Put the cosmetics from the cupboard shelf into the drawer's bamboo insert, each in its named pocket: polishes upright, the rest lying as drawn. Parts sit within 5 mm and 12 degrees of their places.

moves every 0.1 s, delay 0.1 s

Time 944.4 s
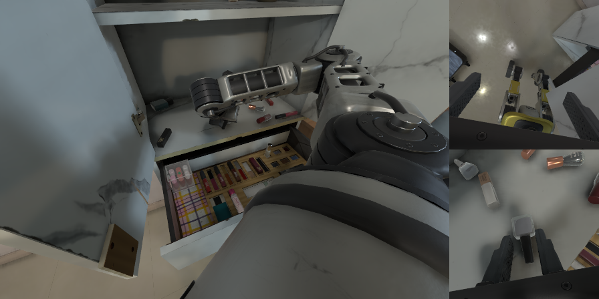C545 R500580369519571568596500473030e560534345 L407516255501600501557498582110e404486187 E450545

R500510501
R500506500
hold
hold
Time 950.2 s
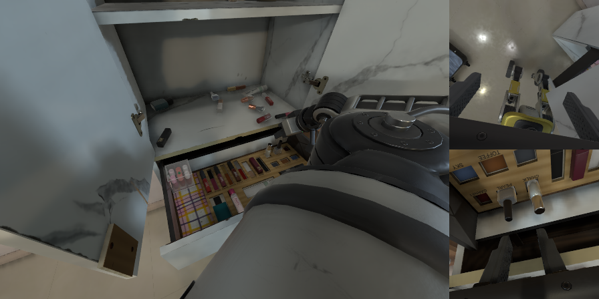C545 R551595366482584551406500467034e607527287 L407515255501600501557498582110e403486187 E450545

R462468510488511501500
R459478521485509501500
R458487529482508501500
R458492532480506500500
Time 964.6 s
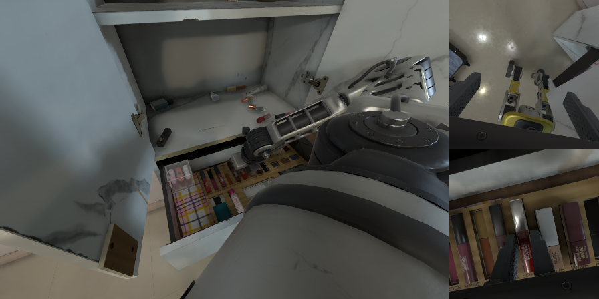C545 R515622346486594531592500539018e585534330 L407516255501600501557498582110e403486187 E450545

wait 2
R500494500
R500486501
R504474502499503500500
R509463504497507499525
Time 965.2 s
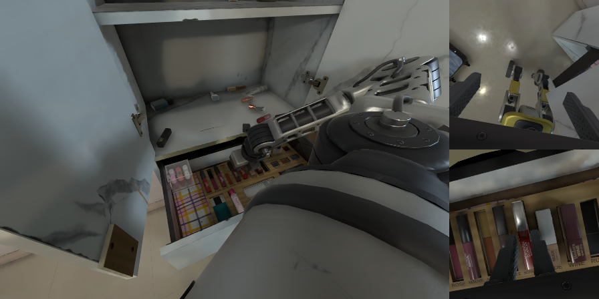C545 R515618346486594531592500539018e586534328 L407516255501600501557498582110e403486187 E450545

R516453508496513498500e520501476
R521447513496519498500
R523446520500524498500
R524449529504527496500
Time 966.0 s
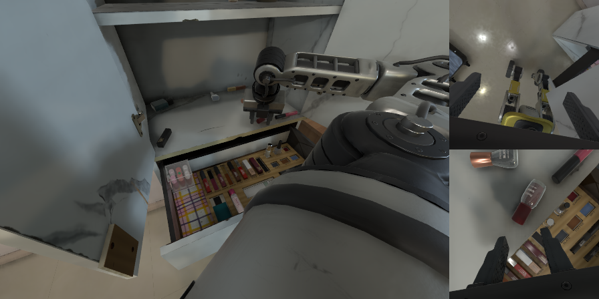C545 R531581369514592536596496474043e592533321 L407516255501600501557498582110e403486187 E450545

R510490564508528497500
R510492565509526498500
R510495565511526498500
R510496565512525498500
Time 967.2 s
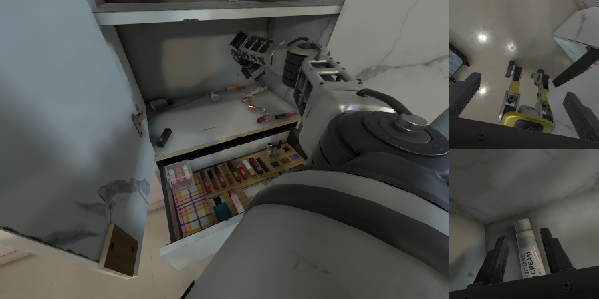C545 R542576436553576538537520409043e545532349 L407516255501600501557498582110e403486187 E450545

hold
hold
R500502502501498500500
R499505503
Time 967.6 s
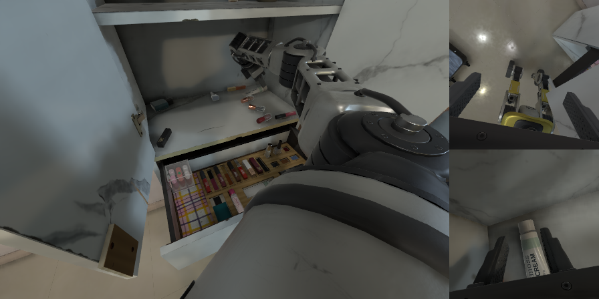C545 R542576437554575539537521410043e543532350 L407516255501600501557498582110e403486187 E450545

R500512502500499500500
R500517501
R500517500
R499513500
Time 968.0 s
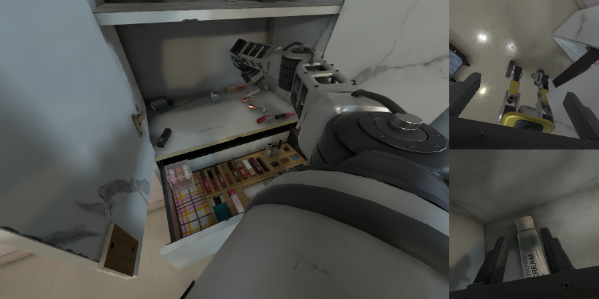C545 R542582438553575540539521410043e543534350 L407516255501600501557498582110e403486187 E450545

R499507500
hold
hold
R500500500500500500482
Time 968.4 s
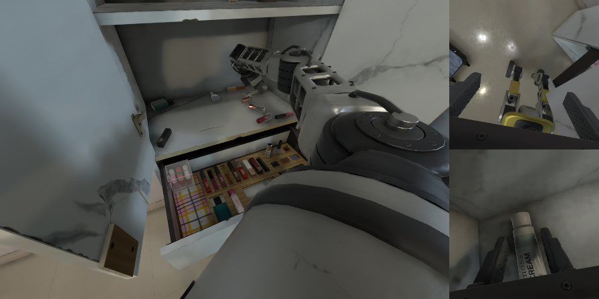C545 R542584437553575540539521410043e543536350 L407516255501600501557498582110e403486187 E450545

R500500500
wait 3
R500499500500500500494
hold
R500500500
hold
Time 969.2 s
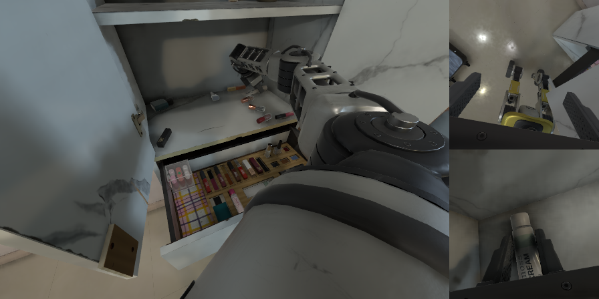C545 R542584437553575540539521410030e543535350 L407516255501600501557498582110e403486187 E450545

R500499500
R500492500
R500485499
R501483493500499499500
R502483484499498498500
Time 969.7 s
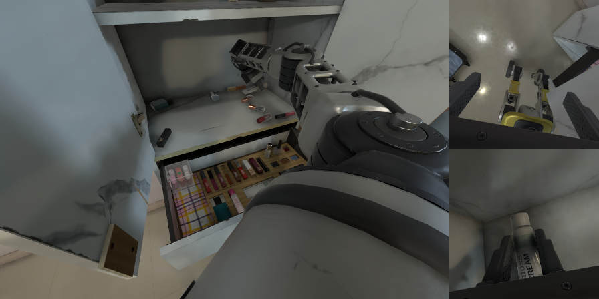C545 R542580437553575541539521410030e543534350 L407516255501600501557498582110e403486187 E450545

R505486471498497497500
R506489459498496496500
R508492449498496496500
R509494442497496497500
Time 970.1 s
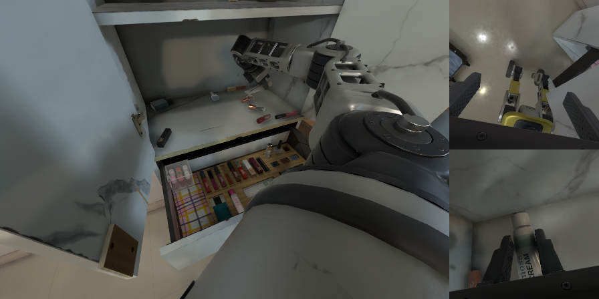C545 R544575426554573542544518412030e559532346 L407516255501600501557498582110e403486187 E450545

R510497439497496499500
R509499438498497501500
R508504438499498504500
R506509438499499506500
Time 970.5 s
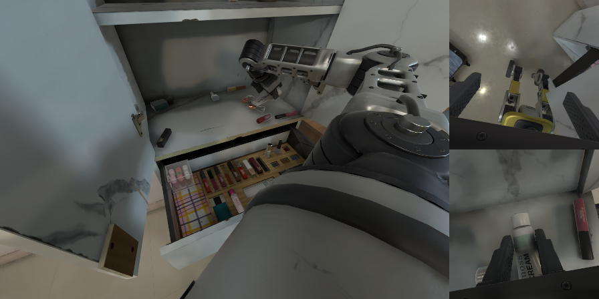C545 R547573400552573544550515415030e578532335 L407516255501600501557498582110e403486187 E450545

R504515438500500507500e531506469 Le500500501
R502521440500501508500
R498528443499503507500
R495535446497505505500
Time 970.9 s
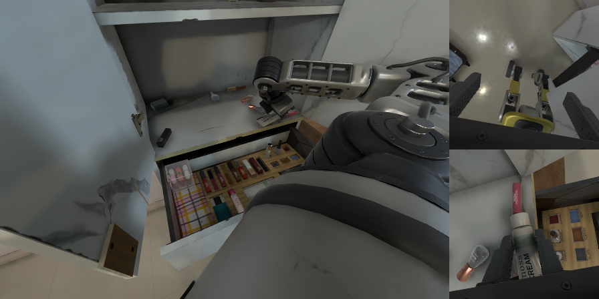C545 R549580371544578545548522415030e592534322 L407516256501600501557498582110e403486187 E450545

R491540450494506503500
R489544454491507500500
R487545456491506497500
R486545456492504494500
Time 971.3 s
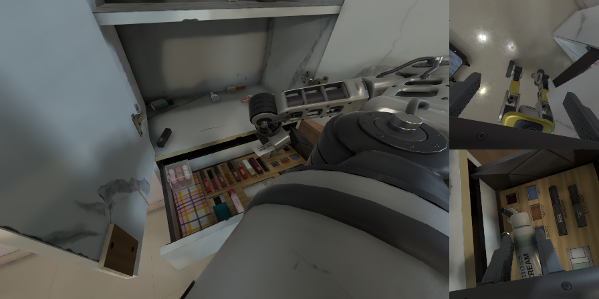C545 R545598350546582534540515410030e591533323 L407516255501600501557498582110e403486187 E450545

R487541459494503492500
R488537464496501492500
R491529472497500493500e454514527
R494519480497500495500e463510517
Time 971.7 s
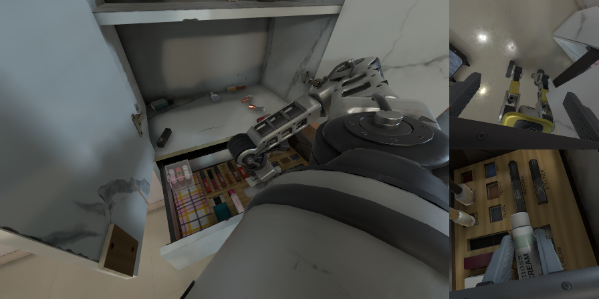C545 R540615334556578527539503408030e572537339 L407516255501600501557498582110e403486187 E450545

R496509490498500497500
hold
hold
R500504500
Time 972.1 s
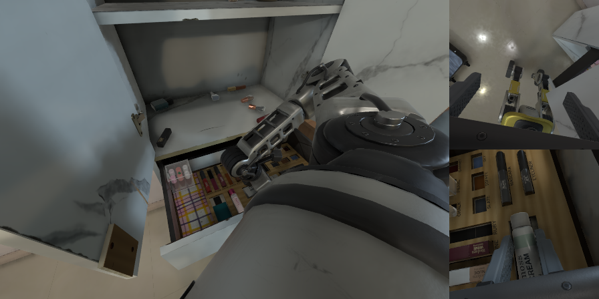C545 R539618330559576525539500408030e562540344 L407515255501600501557498582110e403486187 E450545

R500507500
R500507500
R500506500500500500514
R500503500500500500511
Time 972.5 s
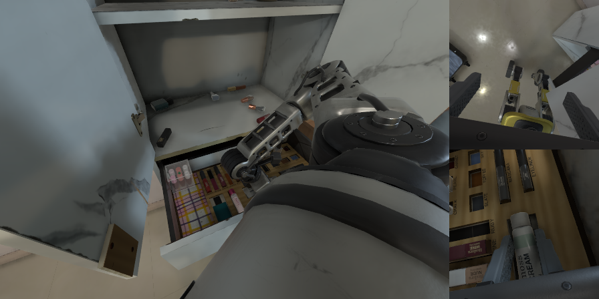C545 R539621330559577525539500408032e561541345 L407515255501600501557498582110e403486187 E450545

hold
hold
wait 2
R500490500
R500480501
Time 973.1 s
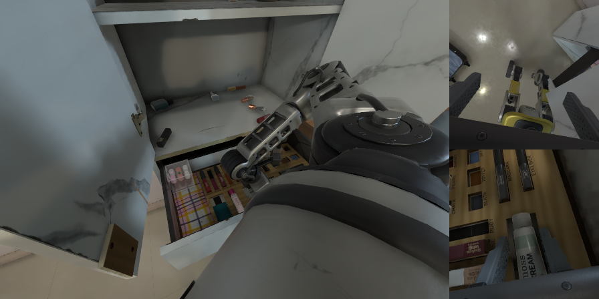C545 R539621330559577525539500408041e560541345 L407515255501600501557498582110e403486187 E450545

R498471505499500502500
R496466511497499504494
R493461520494498507500
R490457528492498511500
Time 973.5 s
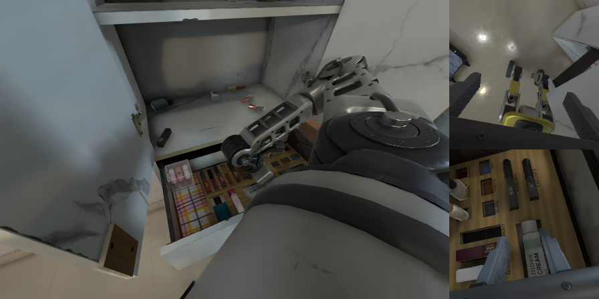C545 R538610332557579524540499408034e569537341 L407515255501600501557498582110e403486187 E450545

R488455533493497514500
R487457537495495514500
R486464544499495511500
R484471551503495506500
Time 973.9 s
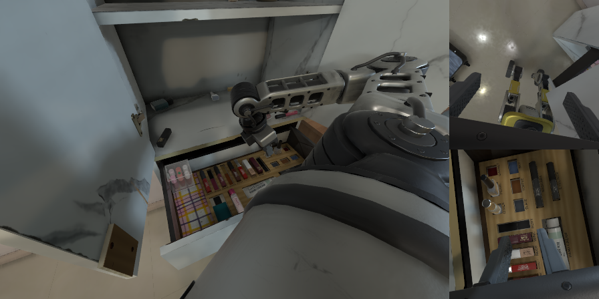C545 R534594343542589518543498410035e583534331 L407515255501600501557498582110e403486187 E450545

R483480557505495499500
R483487560507496493500
R486492561507496489500
R489493562506496486500e459492523
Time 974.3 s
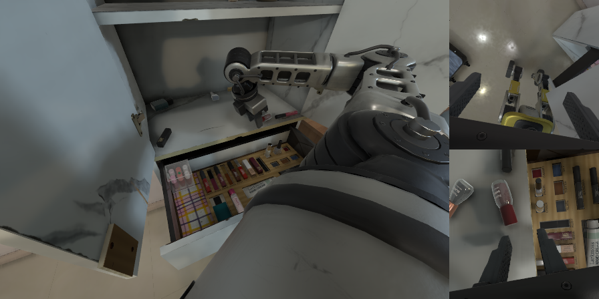C545 R526582369537589525550503414035e576532337 L407515255501600501557498582110e403486187 E450545

R492494562505497484500e456492521
R494494561505498483500e455493518
R497495557504499483500e454497515
R498496551504499484500e456499511
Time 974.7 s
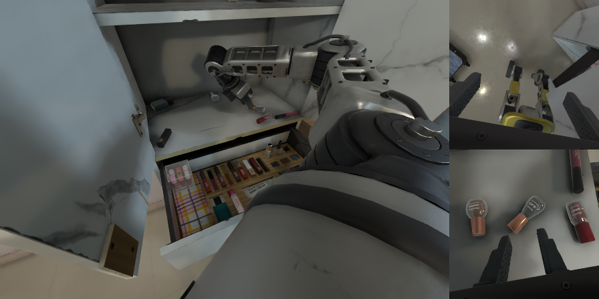C545 R523580392552579531554498416035e557529346 L407516255501600501557498582110e403487187 E450545

R499499537503499488500e463500508
R500500524502499492500
R500501512
R500501504501500498500
